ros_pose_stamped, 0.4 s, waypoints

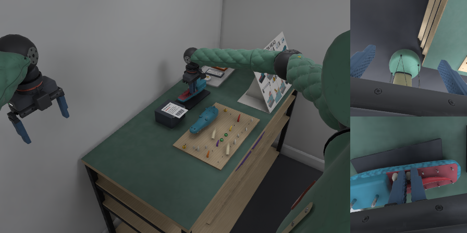R 868 -725 79, -1 0 -100, 7 100 0, 9. L 783 115 499, 0 0 -100, 0 -100 0, 110. Base. Camera 153 374 1007, 46 -60 -65, -81 -58 -4
right_pose: {position: {x: 0.8681, y: -0.7247, z: 0.0786}, orientation: {x: -0.034, y: -0.999, z: 0.001, w: 0.005}}
right_gripper: {position: 0.0090}
left_pose: {position: {x: 0.7831, y: 0.1151, z: 0.4985}, orientation: {x: -1.000, y: 0.000, z: 0.001, w: 0.001}}
left_gripper: {position: 0.1100}
base: {forward: 0.0000, left: 0.0000, turn_left: 0.000}

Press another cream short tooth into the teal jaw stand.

right_pose: {position: {x: 0.8681, y: -0.7245, z: 0.0675}, orientation: {x: -0.034, y: -0.999, z: 0.002, w: 0.004}}
right_gripper: {position: 0.0000}
left_pose: {position: {x: 0.7823, y: 0.1158, z: 0.4990}, orientation: {x: -1.000, y: 0.000, z: 0.001, w: 0.001}}
